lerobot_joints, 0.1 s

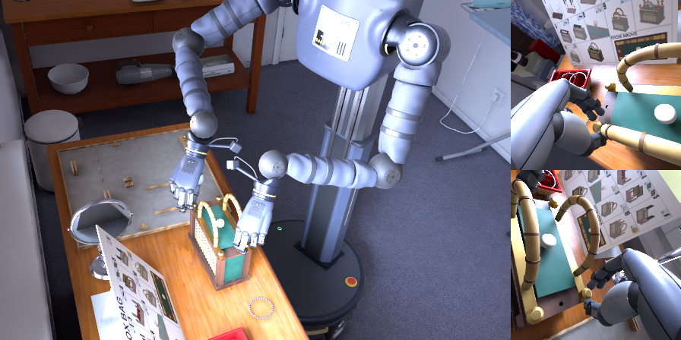R joints 50 32 -80 91 28 -51 49, 553 -76 147, 0 0 -100, 92 39 0, 18, tips 15 30 124, 22 58 123, 6 69 125, -10 40 66, -21 39 59. L joints 20 12 -37 93 -10 -81 58, 546 123 147, 0 0 -100, -93 -35 0, 20, tips 15 -29 124, 24 -65 125, 7 -64 125, -10 -41 62, -21 -39 57. Torso joints 899. Base. Camera 1247 683 1202, -58 -46 -67, -68 73 9
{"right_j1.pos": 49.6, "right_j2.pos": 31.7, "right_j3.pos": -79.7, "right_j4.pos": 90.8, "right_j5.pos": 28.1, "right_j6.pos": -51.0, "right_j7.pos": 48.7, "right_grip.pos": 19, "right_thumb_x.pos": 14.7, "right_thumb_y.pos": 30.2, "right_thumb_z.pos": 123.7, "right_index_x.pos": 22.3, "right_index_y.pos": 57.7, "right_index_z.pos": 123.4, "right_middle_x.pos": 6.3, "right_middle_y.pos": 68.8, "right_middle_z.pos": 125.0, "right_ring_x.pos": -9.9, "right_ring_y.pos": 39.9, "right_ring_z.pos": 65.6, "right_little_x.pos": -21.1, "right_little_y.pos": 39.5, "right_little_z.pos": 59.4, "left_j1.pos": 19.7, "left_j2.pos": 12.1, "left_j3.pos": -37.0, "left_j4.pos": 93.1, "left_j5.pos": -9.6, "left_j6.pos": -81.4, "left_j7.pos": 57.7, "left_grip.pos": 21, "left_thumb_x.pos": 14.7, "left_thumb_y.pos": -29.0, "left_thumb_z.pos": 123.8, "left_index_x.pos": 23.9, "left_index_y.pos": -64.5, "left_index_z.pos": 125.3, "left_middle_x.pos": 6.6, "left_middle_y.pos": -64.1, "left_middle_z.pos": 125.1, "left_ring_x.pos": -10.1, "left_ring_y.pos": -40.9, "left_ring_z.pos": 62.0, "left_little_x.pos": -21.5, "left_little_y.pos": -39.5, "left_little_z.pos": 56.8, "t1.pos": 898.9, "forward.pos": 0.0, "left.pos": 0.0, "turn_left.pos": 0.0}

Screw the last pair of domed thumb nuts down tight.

{"right_j1.pos": 49.6, "right_j2.pos": 31.6, "right_j3.pos": -79.7, "right_j4.pos": 90.7, "right_j5.pos": 28.1, "right_j6.pos": -51.1, "right_j7.pos": 48.7, "right_grip.pos": 0, "right_thumb_x.pos": 17.1, "right_thumb_y.pos": 46.3, "right_thumb_z.pos": 118.6, "right_index_x.pos": 22.3, "right_index_y.pos": 54.4, "right_index_z.pos": 122.4, "right_middle_x.pos": 5.7, "right_middle_y.pos": 64.0, "right_middle_z.pos": 122.0, "right_ring_x.pos": -9.9, "right_ring_y.pos": 40.1, "right_ring_z.pos": 62.7, "right_little_x.pos": -21.1, "right_little_y.pos": 39.5, "right_little_z.pos": 57.4, "left_j1.pos": 19.8, "left_j2.pos": 12.1, "left_j3.pos": -37.0, "left_j4.pos": 92.8, "left_j5.pos": -9.6, "left_j6.pos": -81.2, "left_j7.pos": 57.6, "left_grip.pos": 21, "left_thumb_x.pos": 14.7, "left_thumb_y.pos": -29.5, "left_thumb_z.pos": 123.7, "left_index_x.pos": 23.8, "left_index_y.pos": -64.5, "left_index_z.pos": 125.3, "left_middle_x.pos": 6.6, "left_middle_y.pos": -63.3, "left_middle_z.pos": 125.1, "left_ring_x.pos": -10.1, "left_ring_y.pos": -40.8, "left_ring_z.pos": 63.4, "left_little_x.pos": -21.1, "left_little_y.pos": -39.5, "left_little_z.pos": 57.0, "t1.pos": 898.9, "forward.pos": 0.0, "left.pos": 0.0, "turn_left.pos": 0.0}
